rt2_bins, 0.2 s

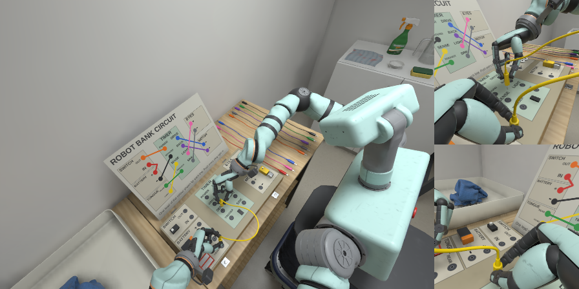R 435 271 942, -38 56 -74, 83 56 0, 1, tips 13 30 104, 13 49 106, 5 38 53. L 360 367 941, -38 -56 -74, -82 57 -1, 1, tips 13 -30 104, 13 -49 105, 6 -38 52. Base. Camera 221 446 1568, 48 -43 -77, -74 -67 -9

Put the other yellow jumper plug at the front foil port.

0 127 130 121 128 128 128 255 128 126 128 128 129 128 128 127 130 127 129 122 128 126 131 255 128 128 128 128 128 128 128 128 128 128 128 128
